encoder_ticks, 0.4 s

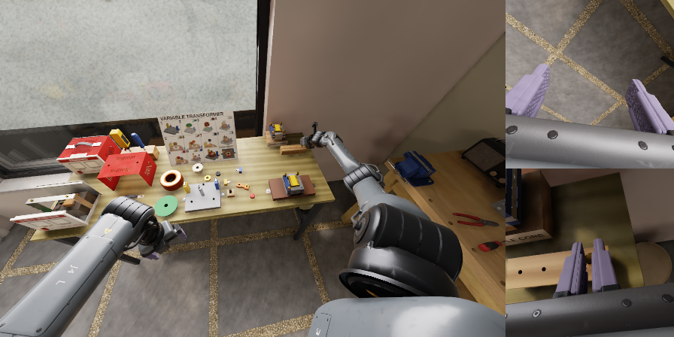R joints -5 53 31 45 -29 -20 -128, 347 -907 935, 46 -54 -71, -76 -64 0, 12. L joints 97 -5 -119 66 -65 18 -35, 533 -39 1030, 1 -1 -100, -33 -94 1, 94. Torso joints 546. Base. Head -58 52. Camera 200 -64 1672, 33 -52 -79, -85 -53 0
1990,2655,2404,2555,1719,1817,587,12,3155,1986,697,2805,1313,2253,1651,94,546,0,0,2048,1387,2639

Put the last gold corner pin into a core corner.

1855,2635,2537,2761,1642,1715,674,0,3156,1988,697,2808,1312,2252,1651,94,545,0,0,2048,1387,2639
